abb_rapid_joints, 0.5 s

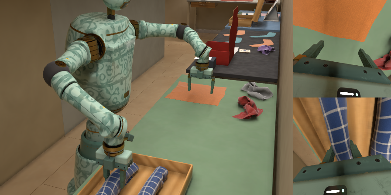R joints 107 84 -124 73 -103 78 -125, 388 -640 834, -1 -1 -100, 100 0 -1, 44. L joints 95 40 -98 99 114 -96 -3, 503 188 882, 0 0 -100, 100 -3 0, 110. Torso joints 287. Base. Camera 805 -1463 1512, -32 87 -38, 94 34 0
T_ROB_R: MoveAbsJ [107.1,83.7,-123.8,72.6,-103.1,77.5,-125.1], vmax, fine, tool0;
T_ROB_R: g_MoveTo 43.8;
T_ROB_L: MoveAbsJ [95.3,39.7,-98.1,99.0,114.3,-95.9,-2.7], vmax, fine, tool0;
T_ROB_L: g_MoveTo 110.0;
Set_torso [287.4];
Set_base [0.0,0.0,0.0];

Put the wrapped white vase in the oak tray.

T_ROB_R: MoveAbsJ [106.9,84.8,-123.8,73.8,-103.6,77.0,-124.6], vmax, fine, tool0;
T_ROB_R: g_MoveTo 33.8;
Set_base [0.0,-0.2,0.0];
